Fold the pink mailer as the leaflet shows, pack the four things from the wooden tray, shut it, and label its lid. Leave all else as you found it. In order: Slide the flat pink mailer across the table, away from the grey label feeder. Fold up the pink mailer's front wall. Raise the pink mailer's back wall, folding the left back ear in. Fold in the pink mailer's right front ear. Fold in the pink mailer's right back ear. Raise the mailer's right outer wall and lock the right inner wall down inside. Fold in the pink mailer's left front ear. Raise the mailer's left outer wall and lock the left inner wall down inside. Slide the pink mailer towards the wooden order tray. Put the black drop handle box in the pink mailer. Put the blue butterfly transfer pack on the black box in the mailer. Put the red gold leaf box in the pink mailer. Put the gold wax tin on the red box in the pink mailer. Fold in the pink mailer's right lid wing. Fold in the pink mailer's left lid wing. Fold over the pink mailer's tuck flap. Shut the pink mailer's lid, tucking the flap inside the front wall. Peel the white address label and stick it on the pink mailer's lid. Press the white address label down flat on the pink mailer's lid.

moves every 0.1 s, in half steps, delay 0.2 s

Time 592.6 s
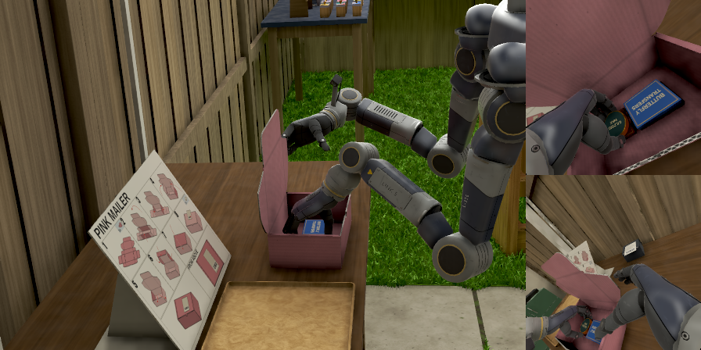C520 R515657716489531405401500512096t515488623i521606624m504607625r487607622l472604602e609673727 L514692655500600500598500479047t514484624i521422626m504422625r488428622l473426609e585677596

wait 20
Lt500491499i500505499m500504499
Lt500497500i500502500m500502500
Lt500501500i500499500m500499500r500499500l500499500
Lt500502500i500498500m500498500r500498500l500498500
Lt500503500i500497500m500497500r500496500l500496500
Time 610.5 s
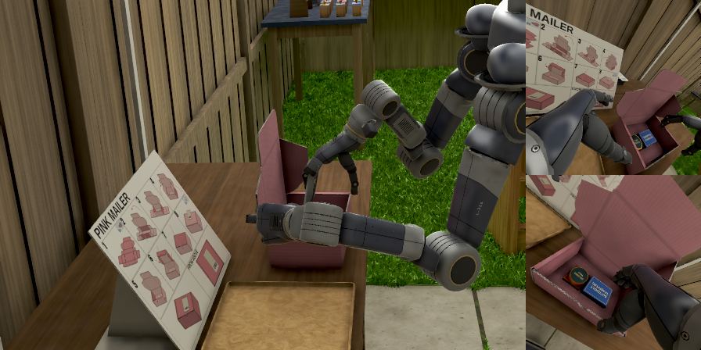C520 R527671673500600501401500510082t515499624i521595625m504595625r487596622l473595607e589669720 L500656610526541587596500471096t515512623i524394624m506394625r490460566l478461560e574672583

R483564505e539518500 L481510561
R493570505e546520497 L498508565
R498570505e548520492 L512502553
R501558502e539516491 L512498532
R502544499 L511498511
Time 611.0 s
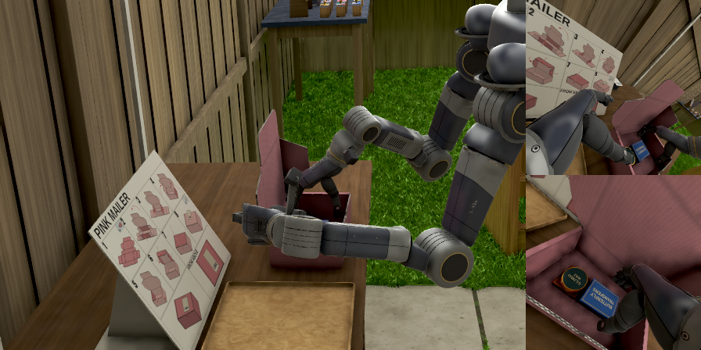C520 R519686675501600500400501510082t515499624i521595625m504595625r487596622l473595607e596672719 L494657619528531591596500471096t515512623i524394624m506394625r490460566l478461560e573672586

R502536499 L531498507
R503532501 L556498510
R504530500 L568498514
Rt500501501m501503501 L567498517
L559498530
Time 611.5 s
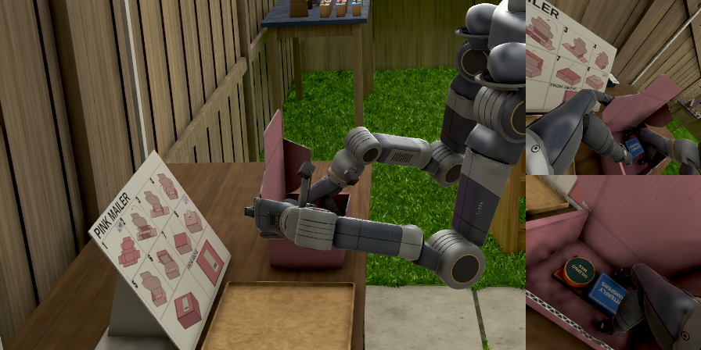C520 R518696675499600500401499510082t515498624i521595625m504593625r487596622l473595607e603675717 L502657624527531591596500471096t515512623i524393624m506394625r490460566l478461560e580675589

Rm501504501 L552496544i500502501
L540496559m501503501
Rt500503501m501506502 L525498570
Rm501506502 L508500574i501504501m501502501
Rm501507502 L491502575i501505502m500500501
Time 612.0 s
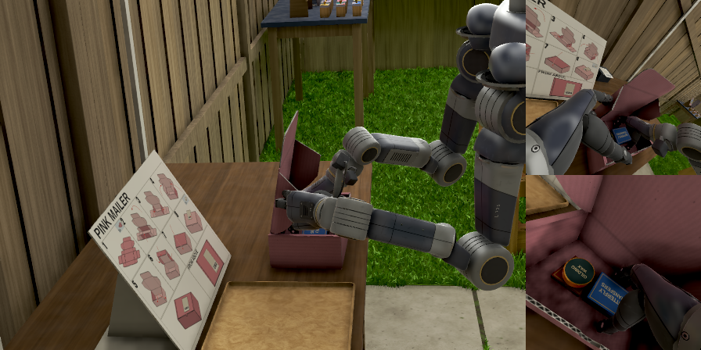C520 R518696675499600500401499510082t515497624i521595625m504592624r487596622l473595607e602674718 L516656633526531591596500472096t515512623i523392623m506393625r490460566l478461560e594679593

L471502567
Rt500502500m500507502 L457502555i501499500m500499500
L454504537i501498499
Rm500508501 L459504522i500498499m500499499
Rm500509501 L475502512i500497499
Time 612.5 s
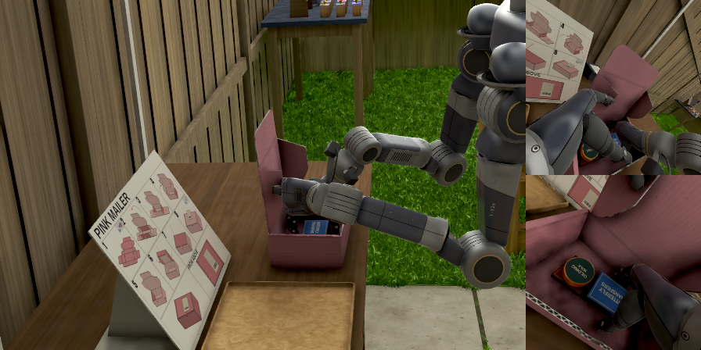C520 R518696675499600500401499510081t515498625i521595625m504593625r487596622l473595607e602675718 L513656650528531591596500471096t515512623i524397625m506395626r490460566l478461560e592678594

Rt500502500 Lm500498499
Lm500497499
Rm501509501
R504532500m501510501 Lm500496499
hold
hold
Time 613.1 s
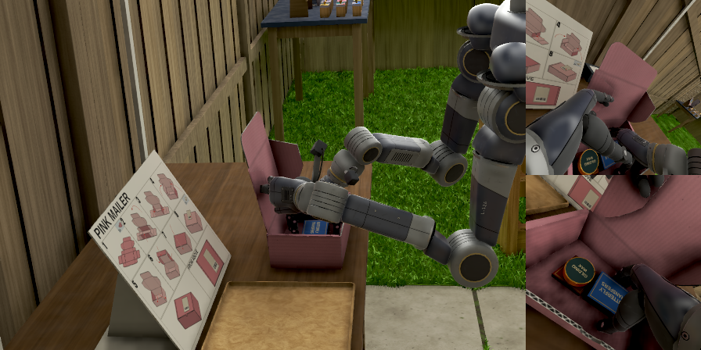C520 R518696675499600500401499510081t515498624i521595625m504594625r487596622l473595607e602675717 L508657653528531591596500471096t515512623i524394624m506395625r490460566l478461560e587677594

Rt499502500m500510501
Rm500511501
L503500497m500496500
L528498483
Rt499501501 L548498468
Rm500512501 L553498460
L550498457
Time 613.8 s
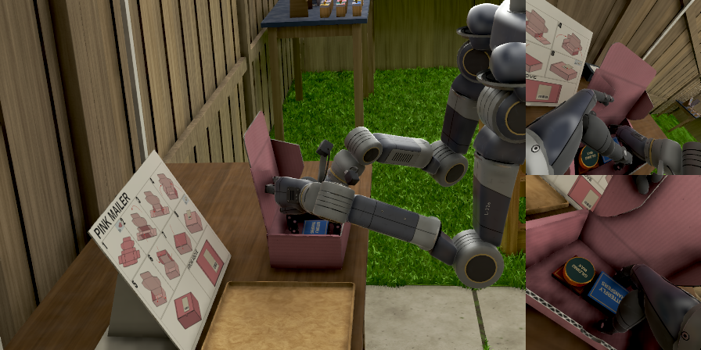C520 R518696675498600500401498510081t515499624i521595625m504594625r487596622l473595607e603675717 L512656650527531591596500471096t515512623i524394624m506392625r490460566l478461560e590678594

L543500451m500502500
R504520500t500506500i500493500m500498501r500494500l499494502 L534496450496500501500t500489501i500506501m500509500
R504482500499498498500t500512500i500487500m500490500r500488500l500488502 L514488460483500505500t500483501i500512501m500514500
R504440500499496498500i500487500r500488500l500489502 L500484472471500507500t500484501i500514501m500512500
R504406500500494500500t500511500i500495500m500490499r500490500l500497500 L495478476467498509500t500486500i500512500m500512500
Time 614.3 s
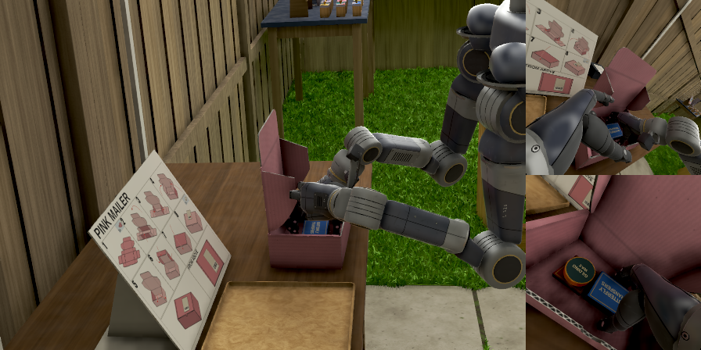C520 R519696675500600500400499510080t515501625i521591625m504600626r487592622l473591609e602675717 L523655637526534590596500472094t515506624i524398625m506397625r490460566l478461560e601679595

R516402498500494500500t500503500i500496500m500488500l499498499e440470522 L498478477467498509500t500486500i500512500m500512500
R539414495500494500500t500503500i500497500m500494500e459476516 L499478477468498511500t500487500i500511500m500512500
R554432496500492500500t500502500m500495500 L496476480468498511500t500489500i500511500m500512500
R559452503499488503500t500504500i500498500 L494472490467498509500t500497500i500511500m500512500
R555468513498484505500t500499500i500499500 L492468501467498509500t500498500i500505500m500505500
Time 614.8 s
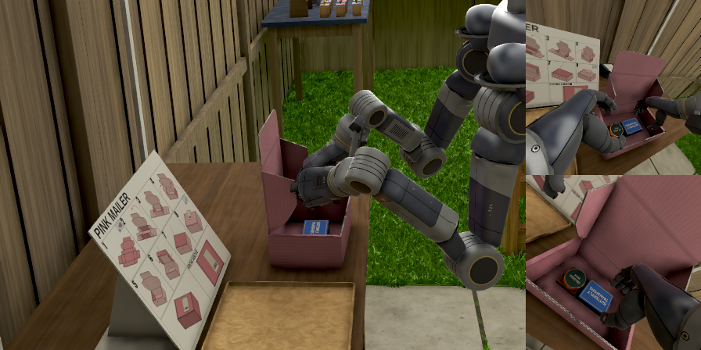C520 R524674675500600500400500505054t515512625i521580625m504582626r487580622l472581609e591670721 L521651630520562576597500474051t515484624i524418626m506416625r490460566l478461560e589678592

R540482525497476508500t500504500i500497500m500498500 L492462514467498509500t500499500i500504500m500505500e426470482
R529492536497470510500t500499500i500501500 L491458521466498507500t500502500m501500500
R524494540496470512500i500501500 L488456524466498507500t500497500i500504500m500503500l501500499
R524494540496470512500t500499500 L488454529467498509500t500501500i500501500m501500500l501500500e413442491
R522494539497468514500 L490452530467498509500t500495500i500502500m500503500l501500499e415430480
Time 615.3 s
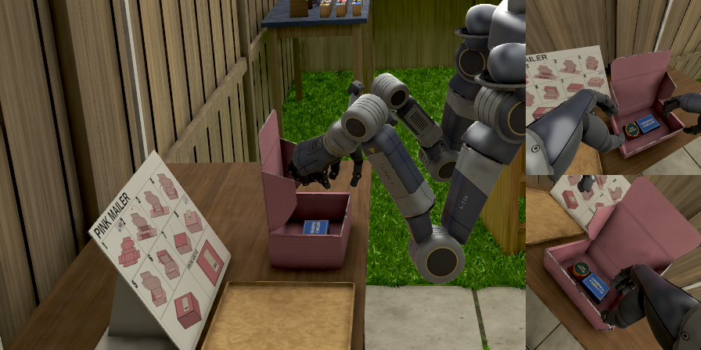C520 R535667681493600497402492484049t515515625i521578625m504580625r487580622l472581609e603673722 L518642631513584553597499476040t515481624i524427626m506425625r490460566l478461560e570670588

R522494539497468514500 L489452528469498508500t500499500i500499500m500501500l500501500e414414463
R520494539497468514500 L487454527469496508500l500501500e418394449
R516496537497468514500 L484454530469496508500l500500501e423380457
R513500534497470514500 L476450542472498507500e434380491
R507506529495470515500 L469446553476500505500l500499500e445384517
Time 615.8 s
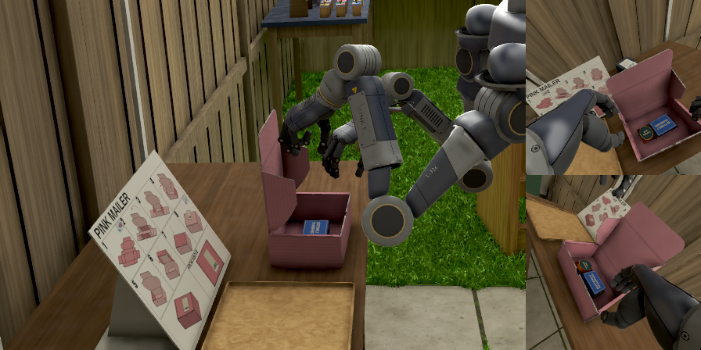C520 R540665691481598489413478456050t515514625i521579625m504580625r487580622l472581609e620678713 L514629638505597524598500479036t515479624i524428626m506428625r490460566l479462560e546648580

R501510523493470516500 L462444562480500504500e454378525
R495514519494472517500 L460444563483500505500e466376522
R489516517492472518500 L467452552485500506500e480392521
R487516516492472518500 L476464537491500504500e491418516
R488516513492472518500 L488480520e498460505
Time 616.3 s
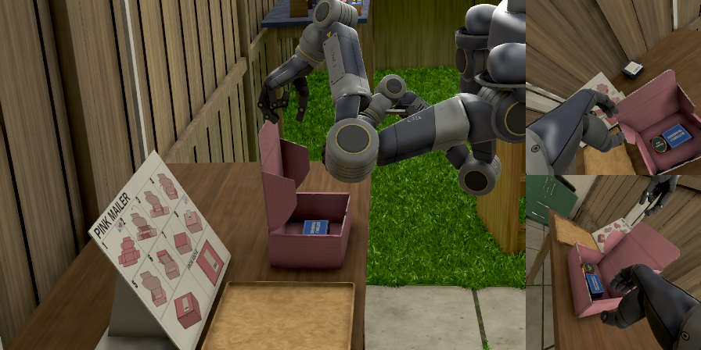C520 R539667697471593477432463436050t515514625i521579625m504580625r487580622l472581609e624679708 L504615653501600503598500480036t515479624i524428626m506428625r490460566l478461560e531614583

R488518513492474518500
R486520514492474518500
R484518515492472518500
R484518515492472518500
R486518514492472518500
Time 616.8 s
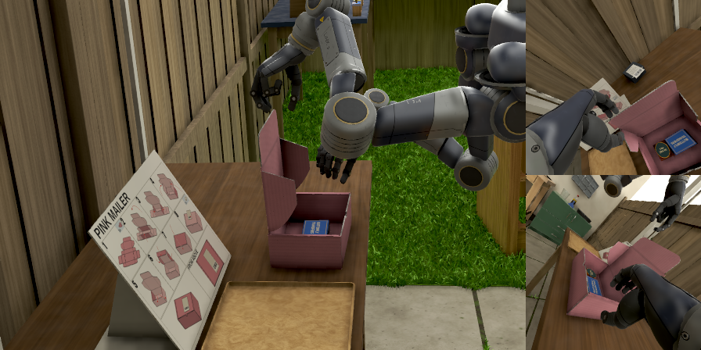C520 R535672701464585461459448425050t515514625i521579625m504580625r487580622l472581609e623678714 L501612656500600500598500480036t515479624i524428626m506428625r490460566l478461560e530603585

R486518514492472518500e482484552
R485516512494474517500
R489512511495480515500
R492508507496486512500
R497504503498492505500
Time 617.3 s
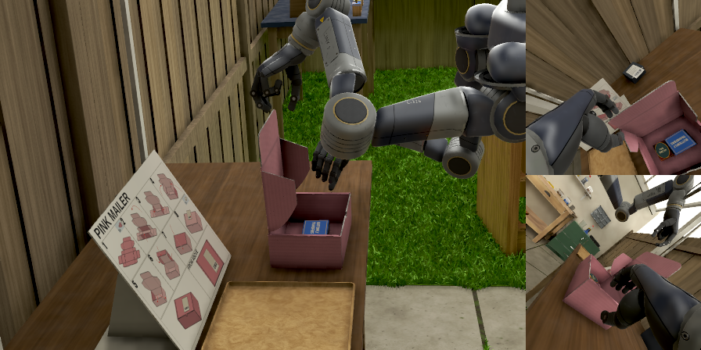C520 R530677704462575446488438423050t515514625i521579625m504580625r487580622l472581609e618674727 L501612656500600500598500480036t515479624i524428626m506428625r490460566l478461560e530603585

hold
R501498497500500500500
hold
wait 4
R502514493 L490512502e502492493
R501526487 L478524504e502492488
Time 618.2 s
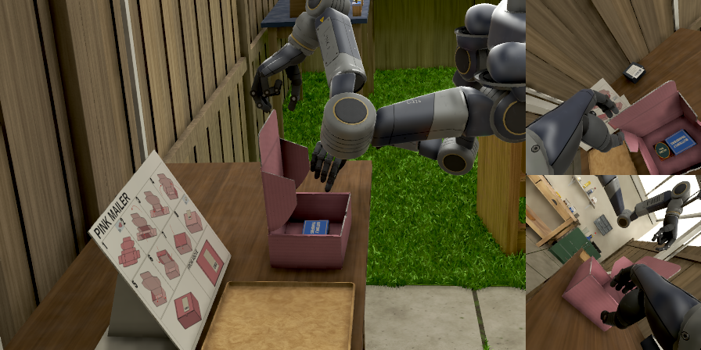C520 R529677705462573442494436423050t515514625i521579625m504580625r487580622l472581609e616672730 L501612656500600500598500480036t515479624i524428626m506428625r490460566l478461560e530603585

R502532488 L474528506e500500496
R500530496 L475530508e499510503
R502520499 L477532507e500514500
L481532505499500503500e500516500
Ri501494500 L486534503
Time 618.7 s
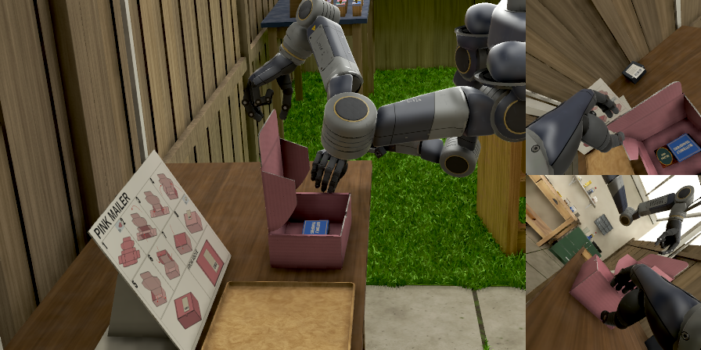C520 R529683703462572442495436424052t515514625i520582625m504580625r487580622l472581609e616673728 L496618658500600500598500480036t515479624i524428626m506428625r490460566l478461560e531603584

Ri501493500m501496500 L494536502
Ri502492500 L499532498
Ri502491500m500495500 L501526497
Ri502490500 L502512499
Ri501489500
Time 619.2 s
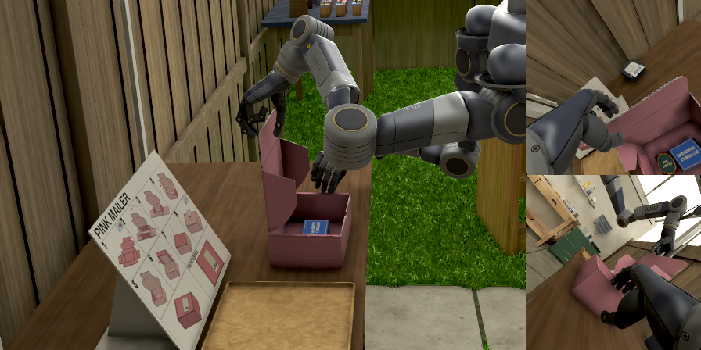C520 R529683704462571441495435424054t515514625i520584625m504582625r487580622l472581609e616674728 L492627659499600500598501480036t515479624i524428626m506428625r490460566l478461560e531609583

Ri501489500m500495499 L502500499
Ri501488500 Lt500496500i500505500m500504500
Ri502488500 Li500506500m500505500
R500510496i502487499m500499500 L501498497t500496500i500506500m500505500
Ri502486499m500502501 Lt500496500i500506500m500505500
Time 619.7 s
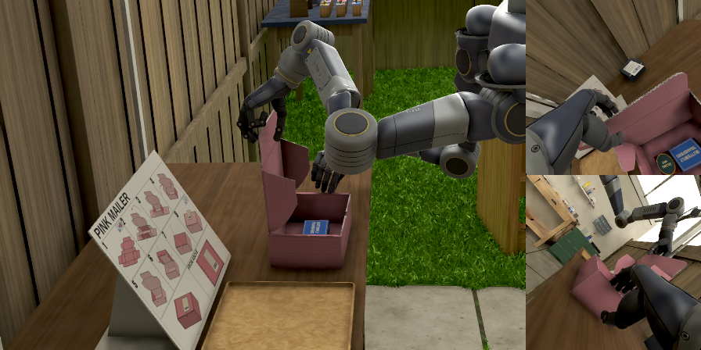C520 R529683704462571441494435424051t515514625i520583626m504577625r487580622l472581609e616674728 L493629660499600500598501480032t515477624i524430626m506429625r490460566l478461560e531610583

Ri501485499m500503501 Lt500496500i500506500m500505500
Ri501484499 Lt500496500i500506500m500505500
Ri501484498 Lt500496500i500506500m500505500
Ri501483498 Lt500496500i500506500m500505500
Ri501482498 Lt500496500i500507500m500505500
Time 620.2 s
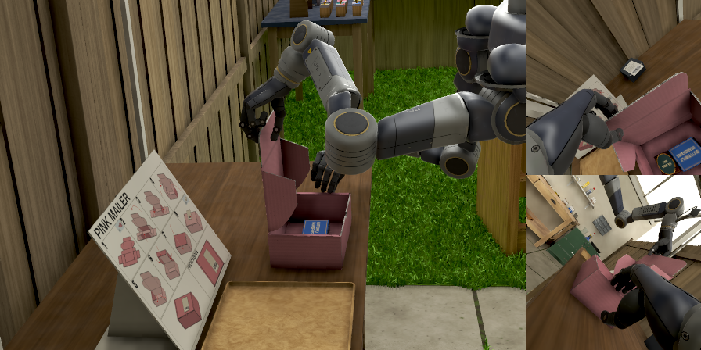C520 R529683704462571441494434425051t515514625i521583626m504578625r487580622l472581609e616674728 L493629659499600500598501480018t515471624i524440626m506437625r490460566l478461560e531610583

Ri501482498m500502500 Lt500496500i500507499m500505500
Ri501481498 Lt500496500m500505500
Rm500503500 Lt500496500m500505500
Ri501480497m500501500 Lt500495500m500505500
Lt500499500i499500500m500501500
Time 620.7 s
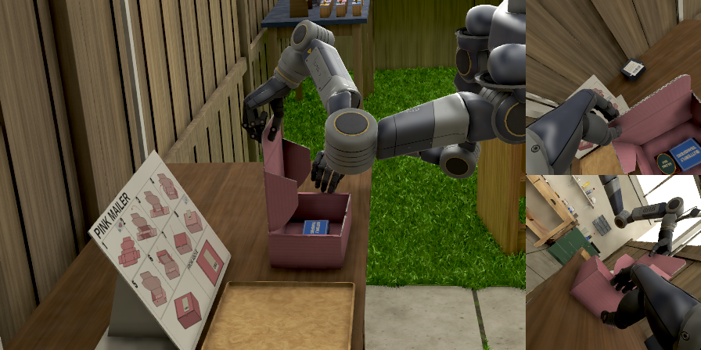C520 R529683704462571441494434425052t515514625i521582626m504580625r487580622l472581609e616674728 L493629659499600500598501480004t515465624i524448625m506445625r490460566l478461560e531610583

Ri501480497m500499500 Lt501485494i497507497m499506496r500500499l501500499
Ri501480497 Lt503471486i496515493m499512492r500500497l501500497
Ri501480497 Lt505463479i495520490m498517489
Ri501479497 Lr500500497l501500497
Lt504464479i491520490m496517490r500500497l501500498
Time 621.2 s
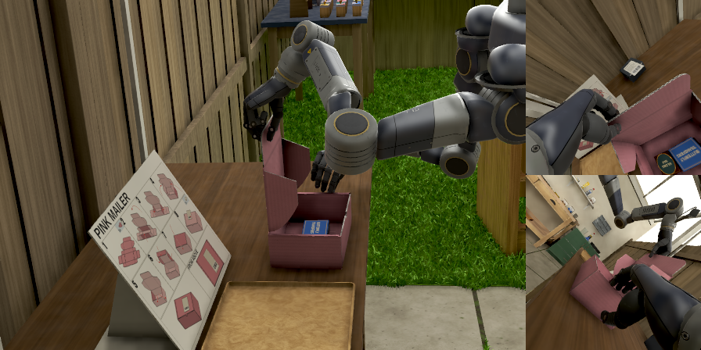C520 R529683703462571441494434425051t515514625i521581625m504580625r487580622l472581609e616674728 L492629659499600500598501480000t516461624i526450625m508449624r490460564l479461558e531610583

Lt505464480l501500498
Ri501478497 Li494521489r500500497l500500498
Ri501478496
Lr500499497l500500498
hold
Ri501478496 Lr500499498l500499498
hold
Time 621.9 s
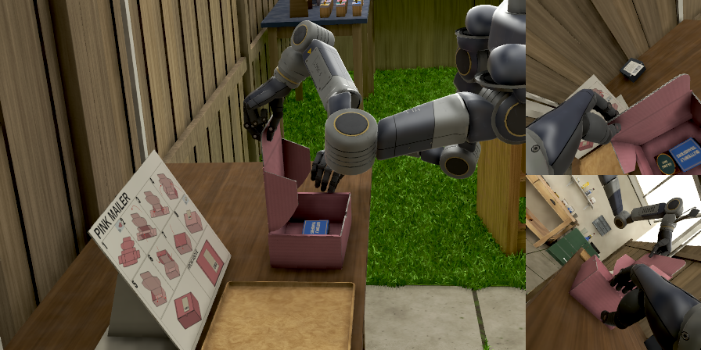C520 R529683703462571441494434425051t515514625i521581625m504580625r487580622l472581609e616674728 L493629659499600500598501480000t515461623i524450625m506449624r490460558l479460553e531610583

Ri500477496
Lr500499499l500499499
L502498499501502502500
L506500498503500512500
Ri501477496 L509500496504500520500t505464480i494521489r500498499
L510500498505500524500
L510500498506500526500
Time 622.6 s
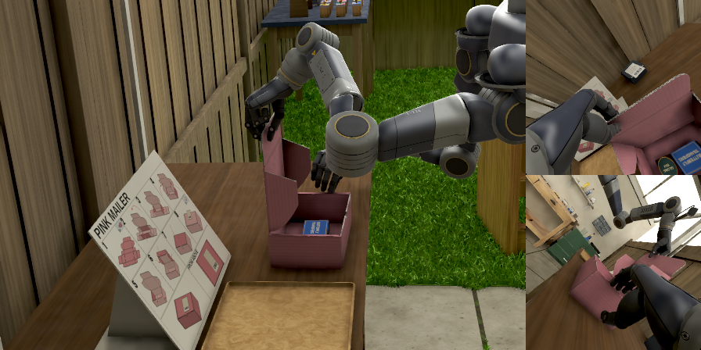C520 R529683703462571441495434425051t515514625i521580625m504580625r487580622l472581609e616674728 L493629659493600501598507480000t515461623i524450625m506449624r490458556l478459551e531611582

Ri501476496 L512502497506500526500
L512502497504500526500
L512504497504500526500e507508480
L512506497506500526500
Ri500476495 L514508497506500526500
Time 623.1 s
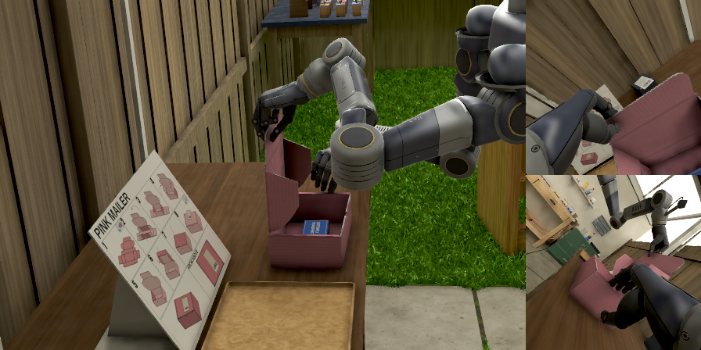C520 R529683703462571441494434425050t515514625i521580626m504580625r487580622l472581609e616674728 L495629659469595506593532481000t515461623i524449625m506449625r490457556l478459551e533615577

L514510497503500525500
L512510497503500525500
L512512497506500526500
L514516497505500528500t505465481i493523488e508516486
L517520495505500530500
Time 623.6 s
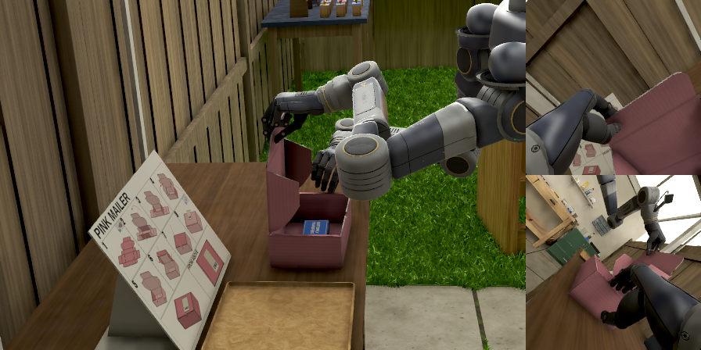C520 R529683703462571441494434425050t515514625i521580626m504580625r487580622l472581609e616673727 L498629658447584511582554483000t515460623i524449626m506449625r490457556l478459551e535618572

L517524495506500532500
L517526495504500533500t503474487i495518491m499514492
L516530496505500528500t501491497i498506498m500505498
L514534497503500525500t500501500i501500500m501500500e506518500
L511536496502500523500t500503500i501499499m500499499
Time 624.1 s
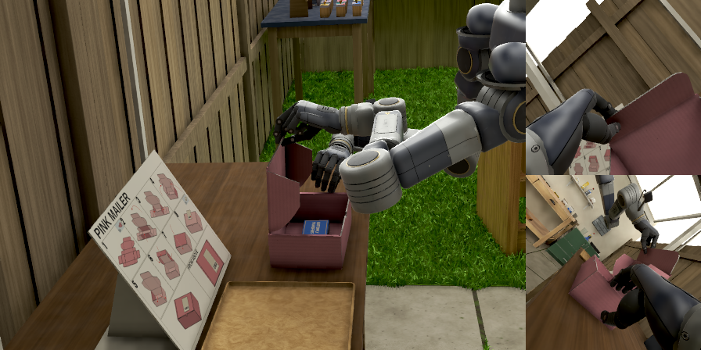C520 R529683703462571441494434425050t515514625i521580625m504580625r487580622l472581609e616674728 L503631657425564516562577487000t515460623i523448626m505448625r490457556l478459551e537624570

L510536498503500518500t500505500i500499499m499499499
L506522498502498510500t500503500
Lt500501500
L496510500500500500500t500499500i499503499m500503498
hold
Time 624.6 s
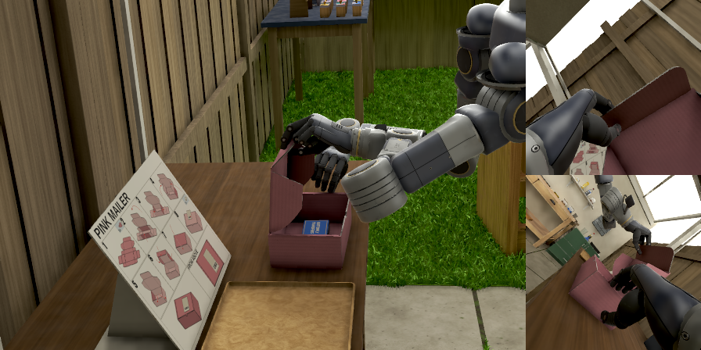C520 R529683703462571441494434425050t515514625i521580625m504580625r487580622l472581609e616674728 L506636656415549518548587490006t515463623i525443626m506443626r490456556l478459551e538628570

Li499504499m500504498
L496512501t500502501i499499499m500500499r500501501l500500501
L500520500500500500500r500502503l500501503
L506526498501500504500t500505501i499496498m501496498r500503508
Ri501476494 L506530498502500506500i499498498r500502506l501502505
L506532498500500504500t500505501i498498498m500499498r500504507l501500503
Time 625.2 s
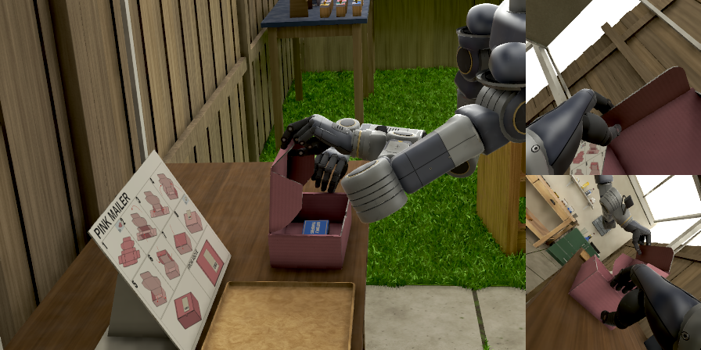C520 R529683703462571441494434425050t515514625i521579625m504580625r487580622l472581609e616674728 L506637656414548518547588490009t515464623i524440626m506440626r490457558l478459552e539629570

L507532497501500504500t500504501i498501498m500501498r500501506l500499503
L507532497501502504500t500506500i499502497m500502497r500501507l500500502e503508503
L504532499t500504500r500499505l500500502e501504502
L497532499t500505500i499505498m499505496r500499505l501501502e504506499
L496532500i499508498m499508496r500498502e510516494
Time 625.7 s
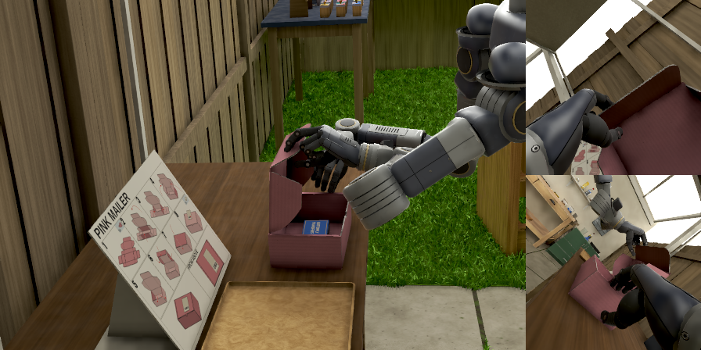C520 R529683703462571441494434425050t515514625i521579625m504580625r487580622l472581609e616674728 L509642656411541518540591492028t515471625i523427625m507427627r490462567l478460557e539632571

Ri501476495 L497532499t500505500i499508498m499508496e514520492
L497530499r500498500
L497528499499500498500t500505500i500503500m499503498r500499498
L496528500i500501501m499503499r500499497
L492528501t501504500i500499501m500501500r500500498
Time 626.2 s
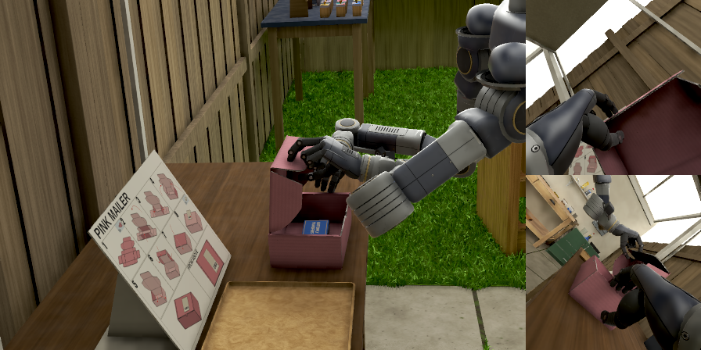C520 R529683703462571441494434425050t515514625i521579625m504580625r487580622l472581609e616674728 L510647656411541519540591492034t514477624i523429624m506427623r490460570l479461559e541636571

L490528502i500499501m500501500r500500498
Ri500476496 L490532502t500504500i500498500m500501500
L488534503i500501500m500504500
L488536503
L490532502t500501500m500512500
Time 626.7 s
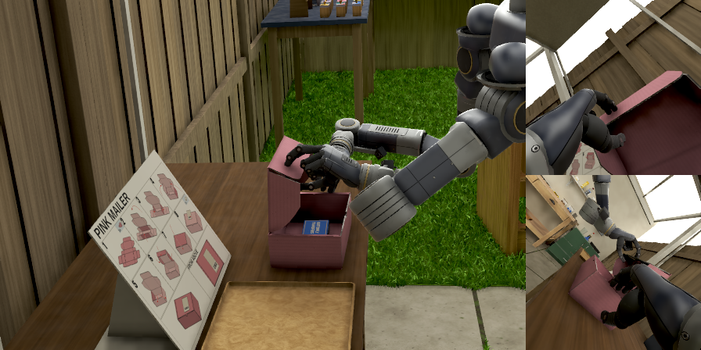C520 R529682703461571441494434425050t515514625i521579625m504580625r487580622l472581609e616674728 L509652656410540520539592492049t515482624i524419626m506417625r490459567l479461559e542638571

L492522501i499512500m500517499
L500502500i499515499m500520498
L510480498i499517499m499523498e505500490
Ri501476495 L514464497i499515499m499520497e511508485
L512452497497500493500i500508499m500514497
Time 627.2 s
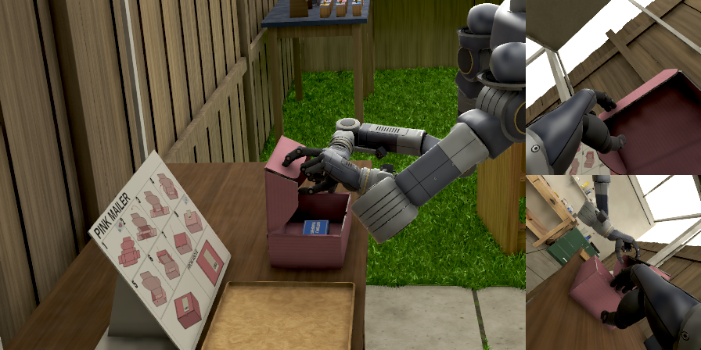C520 R529682703461571441494434425050t515514625i521579626m504580625r487580622l472581609e616674728 L509653656410539519539592493055t515485624i524416626m506414626r490459567l479461559e543639571

L507444502495498483500i500503500m500508498
L500438506493498472500i500498500m500503499
L495442510494500468500i500493501m500498500e486484514
L493450509493500466500i501492501m500492502
L490456508491500467500m500490502
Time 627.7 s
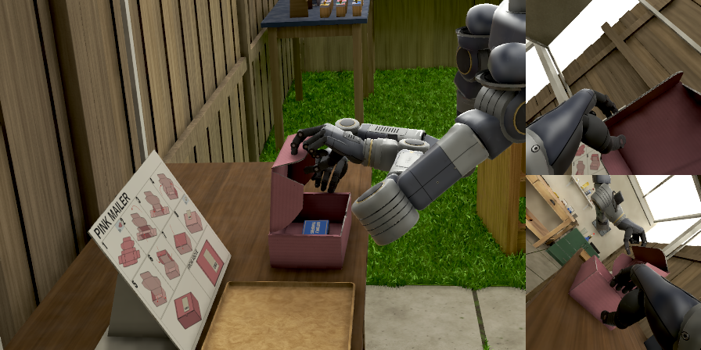C520 R529682703462571441494434425050t515514625i521579626m504580625r487580622l472581609e616674728 L511640656416552517551586490038t515484625i523430625m506434623r490459566l479461559e543638570

L488462509491500467500m500491502
L484468508494500468500i500499500
Ri500477494 L482472509494500468500e479472523
L480476508493500466500e476456522
L478478509493500466500e478456521
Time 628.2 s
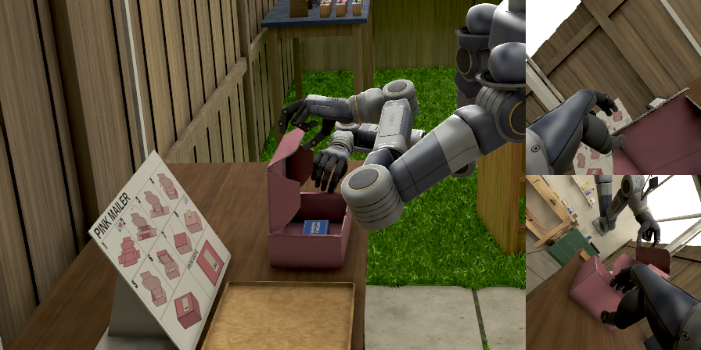C520 R529682703462571441494434425050t515514625i521579626m504580625r487580622l472581609e616674728 L509629658437576513575564484047t515484624i524422626m506422625r490459566l479461559e538634577

L474482510493500466500e484466526
L472486511493500466500e488474529
L472490511494500468500e489476528
Ri501477495 L472494511494500468500e491478525
L472500511494500468500e492478529
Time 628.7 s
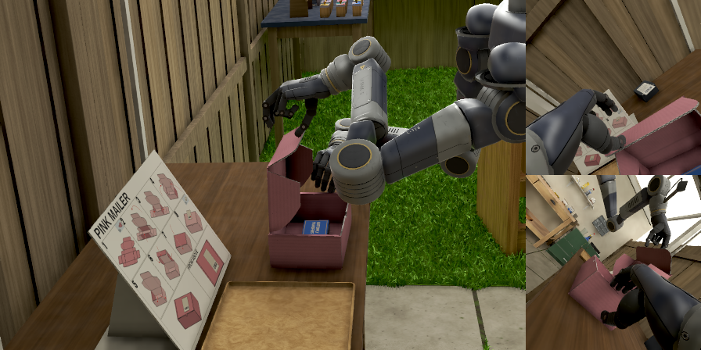C520 R529683703462571441495434425050t515514625i521579625m504580625r487580622l472581609e616674727 L503624660465593507591536481048t515485624i524422626m506422626r490459566l479461559e533624584

L472506511494500468500e493482526
Ri501476496 L470512512493500466500e494482528
L470514512494500468500
L476514510494500474500
L483512507496500480500
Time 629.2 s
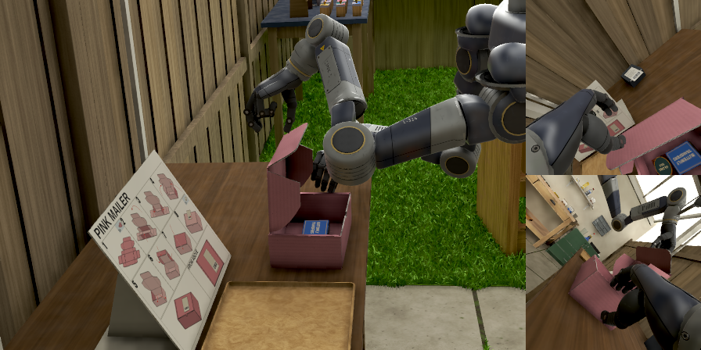C520 R529683703462571441494434425050t515514625i521579625m504580625r487580622l472581609e616674727 L496625663496600501598504479048t515485624i524422626m506422626r490459566l479461559e531618592

Ri500476495 L493506503498500490500
L498500501499500498500
hold
Ri500475495 L502500499
L504504499
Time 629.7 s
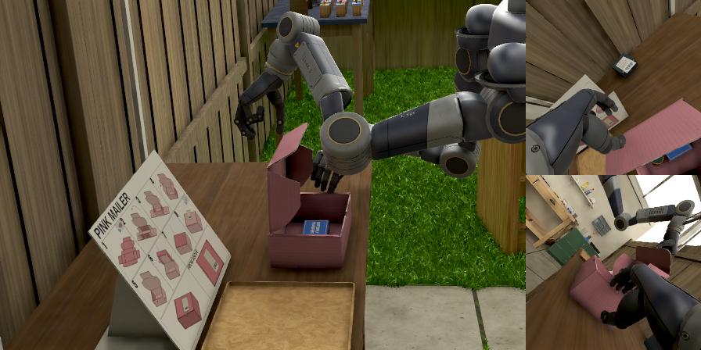C520 R529683703462571441494434425050t515514625i521580625m504580625r487580622l472581609e616674728 L493628664512599497597488479048t515485624i524422626m506422626r490459566l479461559e531615597

L514520497499498496500
L524538495499498492500
L524548495500500494500
Ri500475495 L520550496
L518550497499500498500
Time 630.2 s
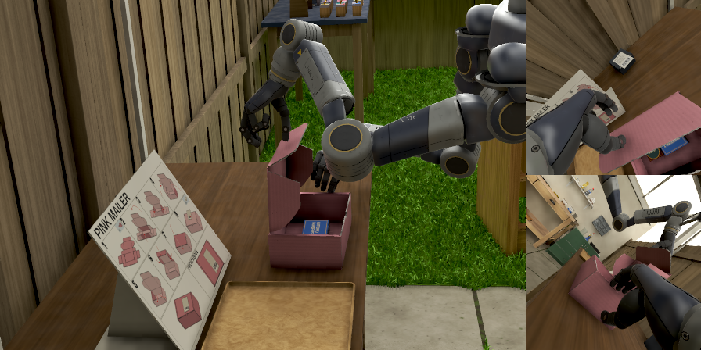C520 R529683703462571441494434425050t515514625i521580625m504580625r487580622l472581609e616674727 L496633664515599497597484480048t515485624i524422626m506422626r490459566l479461559e531619596

L518550497498500501500e509530484
L526540494501500513500
L536526492505500524500
L539520491507500529500
L540520493506500532500t500498500
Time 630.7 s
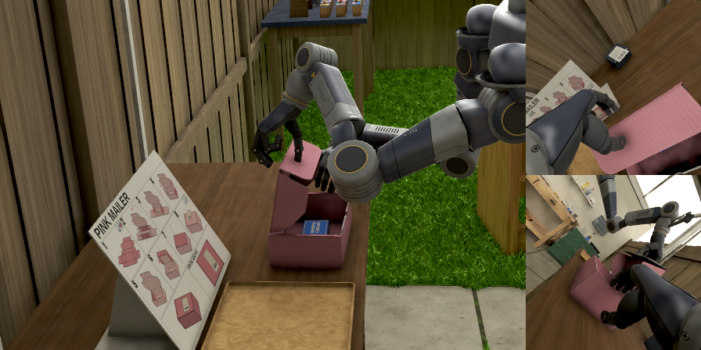C520 R529683703462571441494434425050t515514625i521579625m504580625r487580622l472581609e616674727 L502644662510599498597490480050t515486624i524422626m506422626r490459566l479461559e534628591

L540520493505500530500t500498500
L538522492505500530500
L536524492506500532500t500498500e519526473
L534524493506500532500
L532526494505500530500
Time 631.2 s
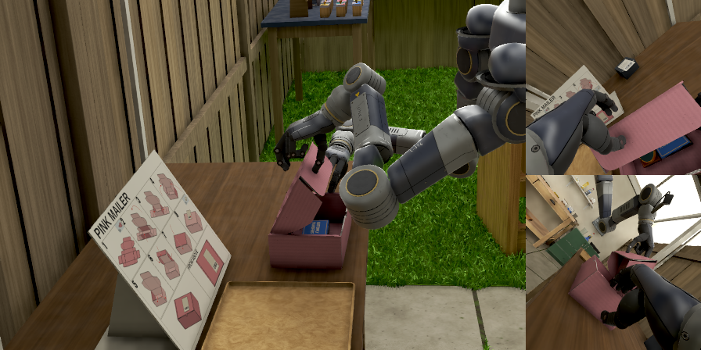C520 R529683703462571441494434425050t515514625i521579625m504580625r487580622l472581609e616674728 L512649660481598504596519480049t515485624i524422626m506422626r490459566l479461559e538637584

L530528495505500530500t500498500
L526526494504500526500
L520520496504500520500
L508512499
L500506500500500504500
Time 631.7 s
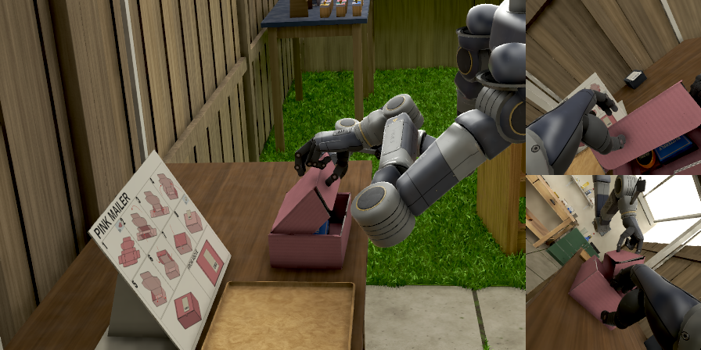C520 R529683703462571441494434425050t515514625i521579625m504580625r487580622l472581609e616674728 L520654659457590509588544482047t515484624i524422626m506422626r490459566l479461559e543644578

Lt501500501
hold
L497506499501498502500
L506516498503498512500
R503514501t500497500i500478495m500503500r500503500l500503500 L516526496503500525500e509506486
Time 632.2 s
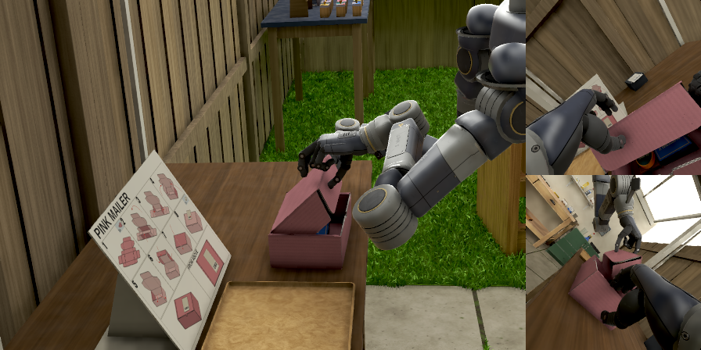C520 R529683703462571441494434425050t515514625i521579625m504580625r487580622l472581609e616674728 L520655659454588510586547482048t515485625i524422626m506422626r490459566l479461559e544645577

R504500511i500479496 L519532495505500528500e509506486
R506486521506500498500 L519534495505500528500e509508490
R508478527503512497500i501483496 L520536496505500530500
R511470522500524496500i500512502 L520540496507500534500e518520497
R513468516498530494500i500521504 L521542494508500536500t501500500e528532495
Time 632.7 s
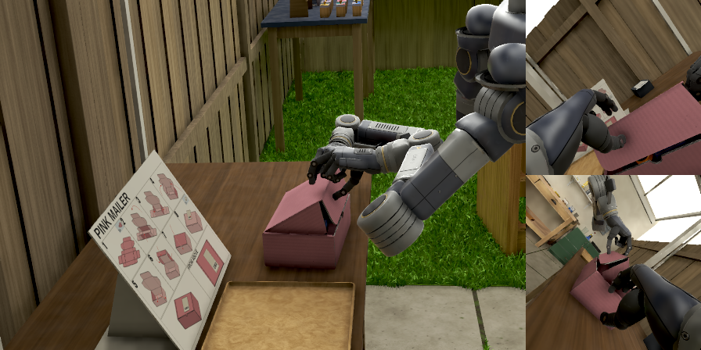C520 R530681706462572442493435424045t515512625i521560622m504582625r487583622l472584609e616673729 L524661658437576513575565484047t515484625i524422626m506422626r490459566l479461559e546647575

R512470515498530494500i500519503 L523542493505500530500e535536495
R510472515498530494500i500510501 L524530495500500506500t501501500e537532490
R509472518495530493500 L521514494497500482500e529522486
R511472517495530493500 L516508496495500470500
R510472515498530494500 L512508497493500466500
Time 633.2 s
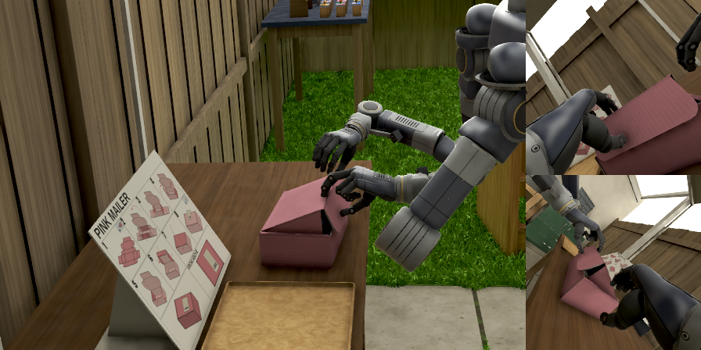C520 R532673712451574453468435431055t515512625i521582625m504582625r487583622l472584609e622677719 L530670657424563516562577487048t515484625i524421626m506421626r490459566l479461559e554655573

R507474517498530494500 L512508497493500466500t500501499
R505476517495530493500 L510508498494500468500m501502499
R501480519495530493500 L508510499492500469500t499500500
R495482519498530494500 L508512499494500468500
R490484519498530494500 L506512498494500468500e507510508
